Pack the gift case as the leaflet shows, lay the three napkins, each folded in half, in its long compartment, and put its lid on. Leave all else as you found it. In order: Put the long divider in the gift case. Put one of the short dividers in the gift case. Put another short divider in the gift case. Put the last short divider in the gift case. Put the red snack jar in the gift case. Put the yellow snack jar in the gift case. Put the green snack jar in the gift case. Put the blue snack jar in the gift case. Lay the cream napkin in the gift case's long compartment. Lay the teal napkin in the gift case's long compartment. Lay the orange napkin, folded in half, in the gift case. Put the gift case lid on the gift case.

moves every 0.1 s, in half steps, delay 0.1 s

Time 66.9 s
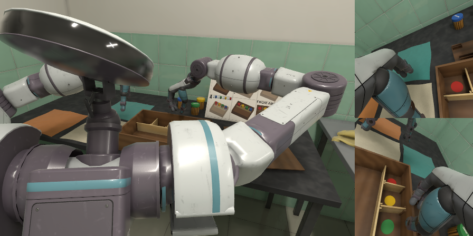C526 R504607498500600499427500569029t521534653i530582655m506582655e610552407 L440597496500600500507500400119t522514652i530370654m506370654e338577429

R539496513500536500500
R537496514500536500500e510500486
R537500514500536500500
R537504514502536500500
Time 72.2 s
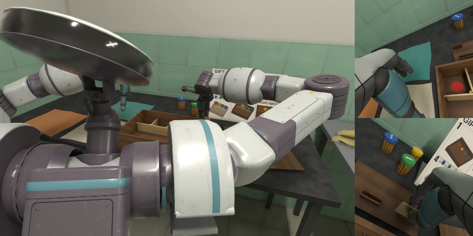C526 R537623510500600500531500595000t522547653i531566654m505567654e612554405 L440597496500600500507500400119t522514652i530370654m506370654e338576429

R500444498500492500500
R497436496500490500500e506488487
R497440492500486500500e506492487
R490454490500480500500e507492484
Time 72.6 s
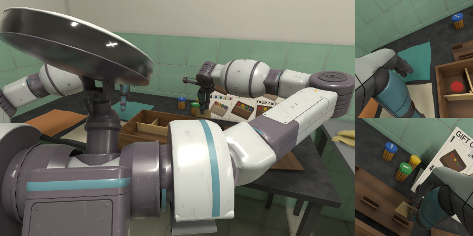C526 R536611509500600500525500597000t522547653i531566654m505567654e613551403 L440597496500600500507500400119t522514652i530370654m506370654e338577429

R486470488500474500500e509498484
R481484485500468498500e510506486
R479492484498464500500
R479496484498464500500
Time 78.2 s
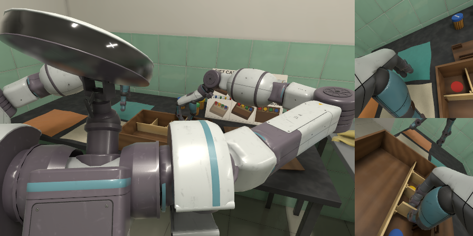C526 R512619487496600502406496533000t522547653i531566654m507567654e617562399 L440597496500600500507500400119t522514652i530370654m506370654e338577429

R500524500
R500524500
R500522500
R500522500
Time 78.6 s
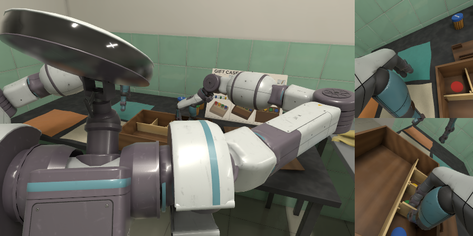C526 R512624487496600502406496533000t522547653i531566654m507567654e617563399 L440597496500600500507500400119t522514652i530370654m506370654e338577429

R498518500
R498514500
R498508500
R500506500
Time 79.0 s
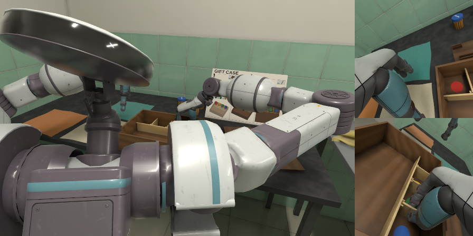C526 R512627487496600502406496533000t522547653i531566654m507566654e617564400 L440597496500600500507500400119t522514652i530370654m506370654e338577429

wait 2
Rt502518494i498488495m500494497
R498504500t500501500i500499500m500499500
Rt500499500i500501500m500501500
hold
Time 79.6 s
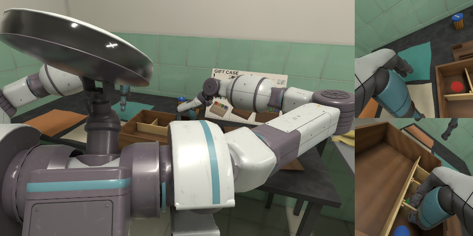C526 R512627487496600502406496533001t522545653i531567655m507567655e617564400 L440597496500600500507500400119t522514652i530370654m506370654e338577429

R500502500t500501499i500501499m500501499
Rt500500499i500501500m500502500
Ri501502500
R500496500t500497499i501504500m500504500
R500492500t500493500i500508500m500508500
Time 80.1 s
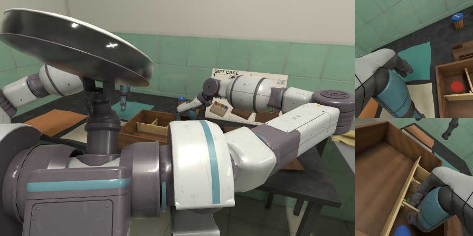C526 R512628487496600502406496533005t522544653i532569654m507569654e617564400 L440597496500600500507500400119t522514652i530370654m506370654e338577429

R500482500t500490500i499511500m500511500
R500470500t500493501i498509500m499508500
R500458502500502500500e502492498
R500448502500504498500t500500501e498490500
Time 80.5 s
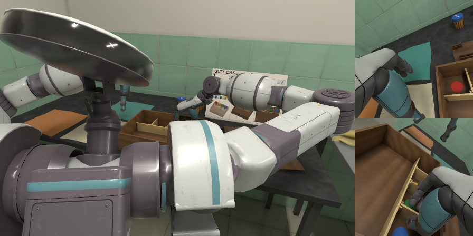C526 R512624487496600502406496533024t522535653i531579654m506580654e617563400 L440597496500600500507500400119t522514652i530370654m506370654e338577429

R504440501497508496500m500501500
R506436501497512494500
R513436502497518496500t500496500i500504501m500504501
R518442501500524498500t500493499i500507500m500507500
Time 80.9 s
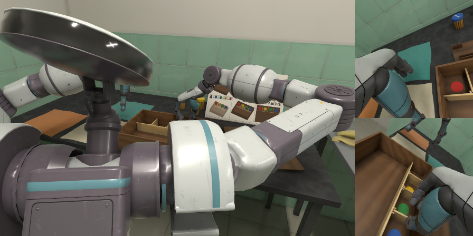C526 R513613487499600501407498538026t522535654i530581654m506581654e617559399 L440597496500600500507500400119t522514652i530370654m506370654e338577429

R526450499500530498500t500494500i500506500
R530458497500532500500
R528468497500526500500
R520478498500518500500
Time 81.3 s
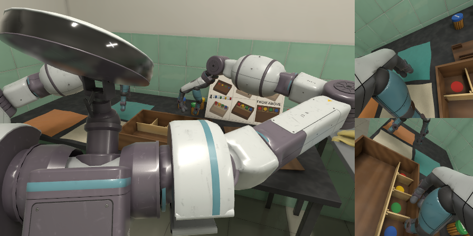C526 R518602487500600500417500555039t521528653i530588654m506588654e619556394 L440597496500600500507500400119t522514652i530370654m506370654e338577429

R511486502500510500500
R502496502
hold
hold
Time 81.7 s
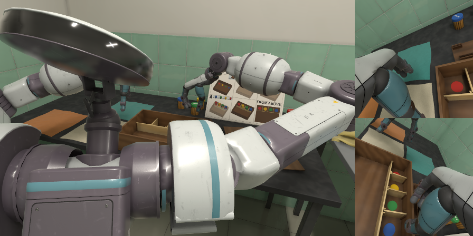C526 R520599487500600500422500562040t521528653i530588654m506588654e620555391 L440597496500600500507500400119t522514652i530370654m506370654e338577429

hold
Rt500498500i500503501m500499500
Rt500489502i498514503m500488493
Rt500474502i495524502m501474473
Rt500470500i493533498m502470451
Rt500471496i494526496m502482452
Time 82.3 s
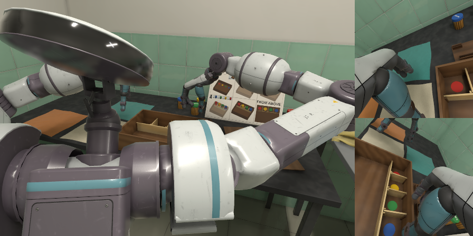C526 R520599487500600500422500562058t521509656i527608657m507566634e620555391 L440597496500600500507500400119t522514652i530370654m506370654e338577429

Ri496515496m501494471
Rm501499489
Rm500500496
Rt500502501i500499500m500500498
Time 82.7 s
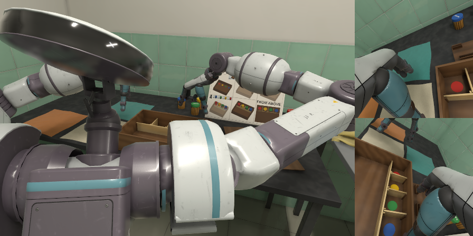C526 R520599487500600500422500562085t521487652i521630653m508554595e620555391 L440597496500600500507500400119t522514652i530370654m506370654e338577429

R506500499500502500500t500509501i500496501
R516500499500506500500t500512501i500494501
R536498498500510500500t501512501i500495500
R556498496500514500500t501509500i500495499e518520466
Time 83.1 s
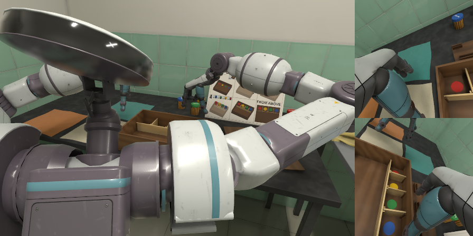C526 R522599487500600500423500564071t521495653i522619656m508554593e621555390 L440597496500600500507500400119t522514652i530370654m506370654e338577429

R576498494500520500500i500495498e524526453
R592500494500526500500t499502498e527532444
R600498492500528500500t499503500i500495499
R604498491500528498500t500506500
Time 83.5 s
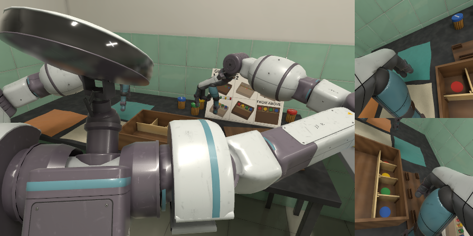C526 R539598486499600500434499575060t522503653i522612654m508554593e626560381 L440597496500600500507500400119t522514652i530370654m506370654e338576429

R603496494500528498500i500495501
R603498494500528498500t501517500i501483500m500500497
R603498494500528500500t500501500i500499500m501500500
R603498494500528500500m500500501
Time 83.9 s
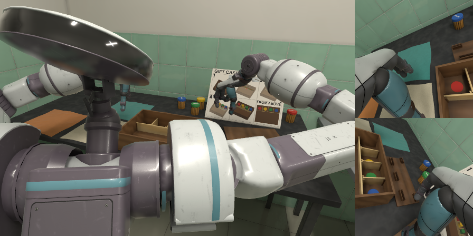C526 R560598485500600500450500587041t522515653i522599655m508554592e630566369 L440597496500600500507500400119t522514652i530370654m506370654e338576429

R603496494500528498500t499493500i499508500
R600498492500528498500
R601498494500528498500
R601498494500528498500
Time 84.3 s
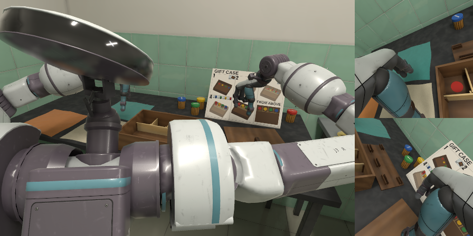C526 R581597483499600500468500595052t521509653i521607655m508554593e633572359 L440597496500600500507500400119t522514652i530370654m506370654e338576429

R603498494500528498500
R602498492500528500500
R603496494500528500500
R601498494500528498500
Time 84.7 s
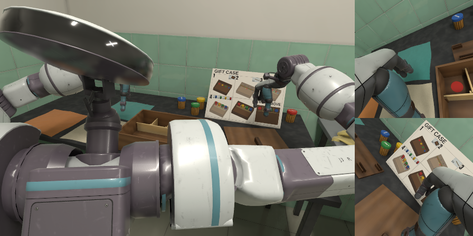C526 R602597482499600500488500599052t521509653i521607655m508554593e634576352 L440597496500600500507500400119t522514652i530370654m506370654e338576429

R597498499500528498500
R595500507500528498500
R593500518500526498500
R588502529500526498500
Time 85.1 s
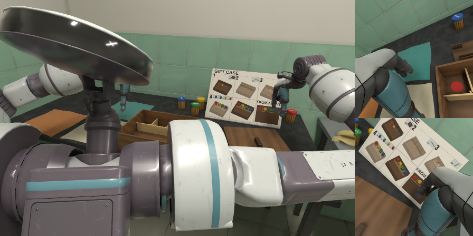C526 R622597483499600500508500600052t521509653i521607655m508554593e634579349 L440597496500600500507500400119t522514652i530370654m506370654e338576429

R584504536500528498500
R582504540500528498500
R580504540502526498500
R581504542502526498500
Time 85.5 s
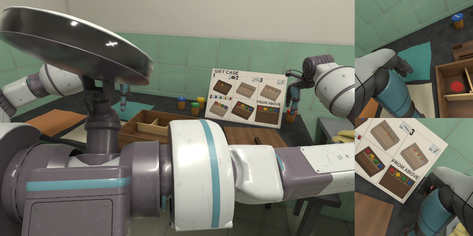C526 R639598490499600499526501596052t521509653i521607655m508554593e633575354 L440597496500600500507500400119t522514652i530370654m506370654e338576429

R579506545502526498500
R576506547502526498500e492474548
R564508551501522496500e489478553
R551512556499516496500e486476559
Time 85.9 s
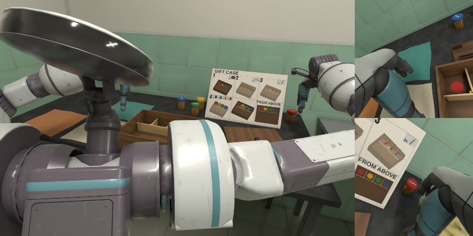C526 R656599498499600500544501590052t521509653i521607655m508554593e632570362 L440597496500600500507500400119t522514652i530370654m506370654e338577429

R536510565502512498500e483476566
R525512571502508498500e476472571
R519516572502506498500e475476574
R517514574502504498500
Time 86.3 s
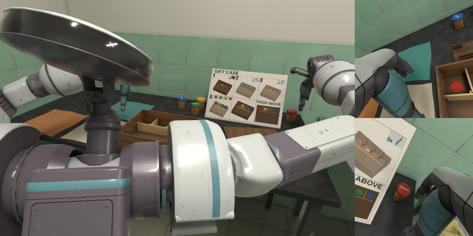C526 R663602511499600499551501586052t521509653i521607655m508554593e628565376 L440597496500600500507500400119t522514652i530370654m506370654e338576429

R515516574502504498500
R515516574502504498500
R514514569502504498500
R513514561502504498500
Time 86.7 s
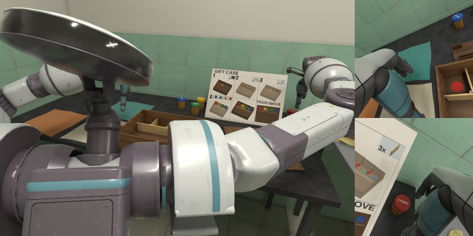C526 R667604525499600500554501584052t521509653i521607655m508554593e621560392 L440597496500600500507500400119t522514652i530370654m506370654e338577429

R509512547
R504506534502502498500
R501502518
hold
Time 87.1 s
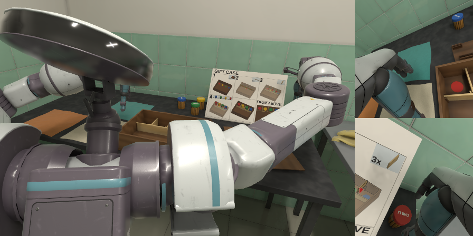C526 R669606533500600500555500583052t521509653i521607655m508554593e614559405 L440597496500600500507500400119t522514652i530370654m506370654e338577429

R500502502500500500500
hold
R498500502
hold
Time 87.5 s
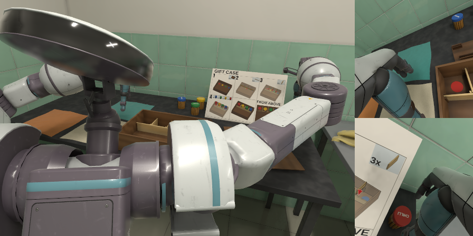C526 R670607534500600500555500583052t521509653i521607655m508554593e613559406 L440597496500600500507500400119t522514652i530370654m506370654e338577429

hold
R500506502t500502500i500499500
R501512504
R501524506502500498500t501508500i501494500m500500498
